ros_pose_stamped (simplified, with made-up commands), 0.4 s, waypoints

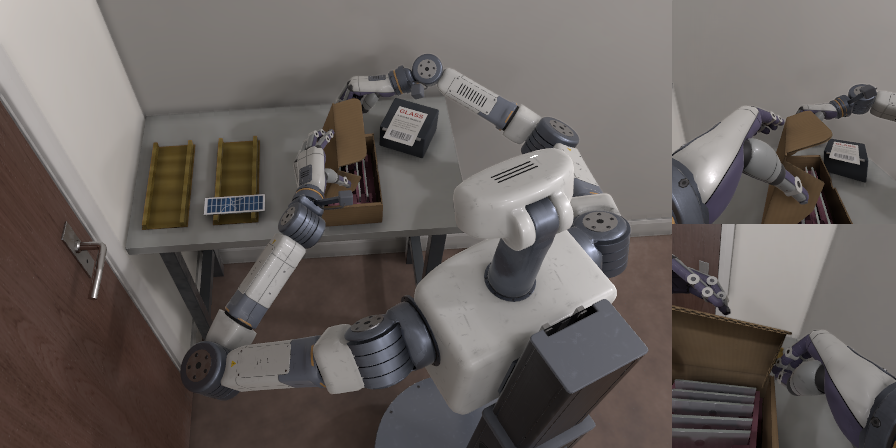R 670 -13 939, -6 62 -78, 58 66 48, 0, tips 16 46 123, 24 51 125, 6 49 125, -10 42 58, -22 41 52. L 535 75 984, 39 -71 -59, -82 2 -57, 96, tips 15 13 122, 22 -104 125, 4 -105 125, -13 -105 122, -28 -104 103. Base. Camera -284 435 2049, 52 -22 -83, -44 -90 -4
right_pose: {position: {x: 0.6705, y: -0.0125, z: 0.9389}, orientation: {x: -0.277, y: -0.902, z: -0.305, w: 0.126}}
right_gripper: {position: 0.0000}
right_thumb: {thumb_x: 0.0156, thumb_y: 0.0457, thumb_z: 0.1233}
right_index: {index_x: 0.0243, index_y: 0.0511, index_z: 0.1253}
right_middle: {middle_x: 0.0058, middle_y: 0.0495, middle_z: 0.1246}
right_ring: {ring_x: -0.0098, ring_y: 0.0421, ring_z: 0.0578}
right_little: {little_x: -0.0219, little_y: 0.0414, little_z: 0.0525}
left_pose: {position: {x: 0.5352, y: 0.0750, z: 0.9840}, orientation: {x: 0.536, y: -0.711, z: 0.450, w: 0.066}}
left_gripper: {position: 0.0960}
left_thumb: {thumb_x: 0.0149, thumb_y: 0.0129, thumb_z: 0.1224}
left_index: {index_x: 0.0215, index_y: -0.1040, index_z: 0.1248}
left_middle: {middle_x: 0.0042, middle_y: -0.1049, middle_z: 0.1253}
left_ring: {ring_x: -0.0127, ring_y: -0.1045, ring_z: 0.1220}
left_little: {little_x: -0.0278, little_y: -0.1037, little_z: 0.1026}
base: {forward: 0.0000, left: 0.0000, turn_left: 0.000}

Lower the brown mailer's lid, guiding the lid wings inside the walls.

right_pose: {position: {x: 0.6695, y: -0.0127, z: 0.9388}, orientation: {x: -0.277, y: -0.902, z: -0.305, w: 0.127}}
right_thumb: {thumb_x: 0.0167, thumb_y: 0.0477, thumb_z: 0.1224}
right_index: {index_x: 0.0232, index_y: 0.0494, index_z: 0.1244}
right_middle: {middle_x: 0.0060, middle_y: 0.0491, middle_z: 0.1244}
right_ring: {ring_x: -0.0108, ring_y: 0.0435, ring_z: 0.0549}
right_little: {little_x: -0.0220, little_y: 0.0426, little_z: 0.0498}
left_pose: {position: {x: 0.5358, y: 0.0747, z: 0.9842}, orientation: {x: 0.536, y: -0.711, z: 0.452, w: 0.064}}
left_gripper: {position: 0.0850}
left_thumb: {thumb_x: 0.0151, thumb_y: 0.0061, thumb_z: 0.1248}
left_index: {index_x: 0.0217, index_y: -0.1040, index_z: 0.1248}
left_middle: {middle_x: 0.0042, middle_y: -0.1055, middle_z: 0.1253}
left_little: {little_x: -0.0279, little_y: -0.1039, little_z: 0.1029}
